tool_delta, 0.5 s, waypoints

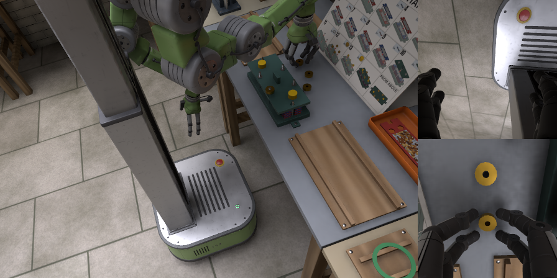R 205 777 921, 0 100 -1, -96 0 -29, 24, tips 19 -20 147, 18 20 147, -18 20 147, -18 -20 147. L -251 1076 953, -27 96 4, 28 12 -95, 126, tips 18 74 147, 18 -74 147, -18 -74 147, -18 74 147. Base. Camera 1601, -12 78 61, 99 15 0

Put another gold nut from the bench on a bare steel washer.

R500500511501500500499t500502500i500498500m500499500r500502500 L500500500 B500500500
